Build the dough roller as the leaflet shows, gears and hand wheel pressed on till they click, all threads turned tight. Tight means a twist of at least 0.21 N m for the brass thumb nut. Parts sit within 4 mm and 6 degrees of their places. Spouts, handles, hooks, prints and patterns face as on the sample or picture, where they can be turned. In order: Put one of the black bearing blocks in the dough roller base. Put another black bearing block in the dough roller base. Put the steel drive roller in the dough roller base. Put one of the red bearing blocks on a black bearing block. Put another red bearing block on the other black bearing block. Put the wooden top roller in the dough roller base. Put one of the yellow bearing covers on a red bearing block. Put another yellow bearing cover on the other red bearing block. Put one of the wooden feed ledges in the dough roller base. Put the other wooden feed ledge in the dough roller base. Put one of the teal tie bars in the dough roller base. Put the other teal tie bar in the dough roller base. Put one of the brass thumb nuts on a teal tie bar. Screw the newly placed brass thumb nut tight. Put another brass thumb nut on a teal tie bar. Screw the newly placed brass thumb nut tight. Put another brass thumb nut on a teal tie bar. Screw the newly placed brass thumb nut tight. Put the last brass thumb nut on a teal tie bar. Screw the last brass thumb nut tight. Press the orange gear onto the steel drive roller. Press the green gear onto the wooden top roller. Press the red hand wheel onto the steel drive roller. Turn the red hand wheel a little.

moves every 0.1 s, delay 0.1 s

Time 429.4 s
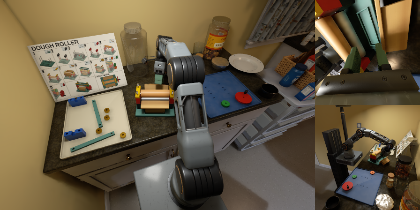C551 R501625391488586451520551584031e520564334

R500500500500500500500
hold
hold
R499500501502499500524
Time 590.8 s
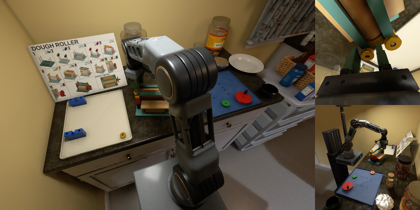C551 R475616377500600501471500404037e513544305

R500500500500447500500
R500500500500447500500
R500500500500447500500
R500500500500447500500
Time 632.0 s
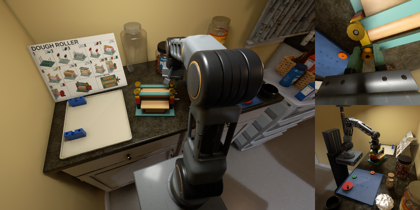C551 R517616377500600500401500516026e527539297

hold
hold
R500500500500516500500
R500500500500534500500
R500500500500545500500
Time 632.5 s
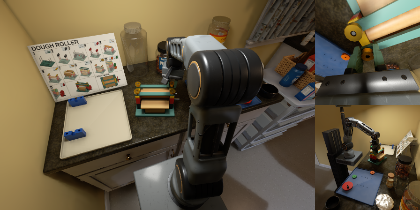C551 R517616377500600500405500532025e527539297

R500500500500550500500
R500500500500553500500
R500500500500553500500
R500500500500553500500
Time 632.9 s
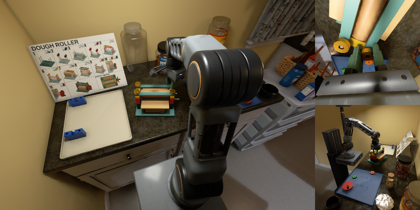C551 R517616377500600500452500588025e527539297

R501500500500553500500
R501500500500553500500
R501500500500553500500
R501500499500553500500
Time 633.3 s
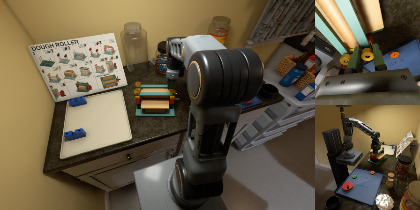C551 R517616377500600500528500596025e527539297

R501500499500554500500
R500500499500553500500
R500500499500553500500
R500500499500553500500
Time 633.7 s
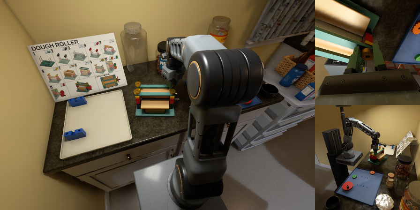C551 R517616377500600501588500548025e527539297

R500500499500553500500
R500500499500553500500
R500500499500553500500
R500500499500553500500
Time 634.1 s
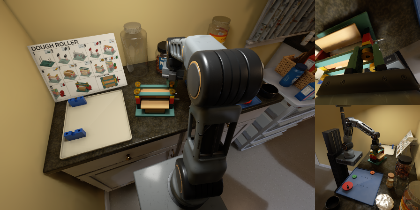C551 R517616377500600501596500471025e527539297

R500500499500553500500
R499500499500553500500
R499500499500553500500
R499500499500553500500
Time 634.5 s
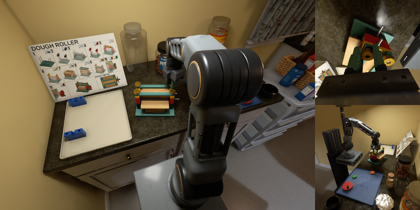C551 R517616377500600501547500412025e527539297

R499500499500553500500
R499500499500553500500
R499500499500553500500
R499500500500553500500
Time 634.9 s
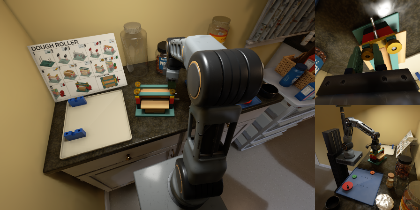C551 R518616377500600500471500404025e527539298

R499500500500552500512
R499500500500548500500
R499500500500540500500
R499500500500524500500
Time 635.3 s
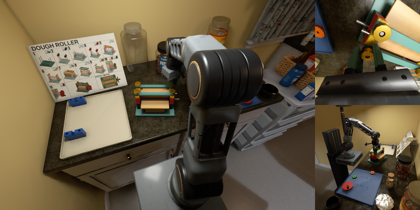C551 R517616377500600500414500449025e527539298

hold
hold
R500500500500500500500
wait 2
R500500500500483500500
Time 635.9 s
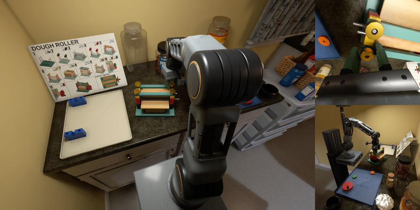C551 R517616377500600500408500461037e527539298

R500500500500466500500
R500500500500455500500
R500500500500450500500
R500500500500448500500
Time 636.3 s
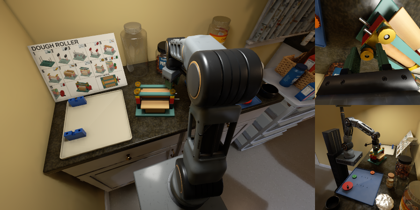C551 R517616377500600500439500421037e527539298

R501500500500447500500
R501500500500447500500
R500499500500447500500
R500499500500447500500
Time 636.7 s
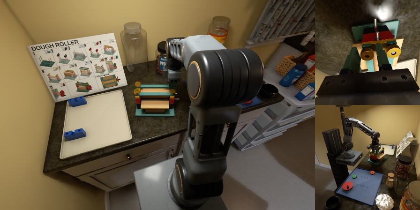C551 R517616377500600501513501401037e527539297

R500500500500447500500
R500500500500447500500
R500500500499447500500
R500500500499447500500
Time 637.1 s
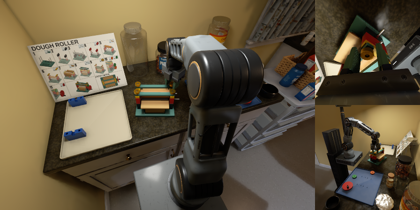C551 R517616377500600501580500439037e527539297

R500500501500447500500
R500500500500447500500
R500500500500447500500
R500500500500447500500
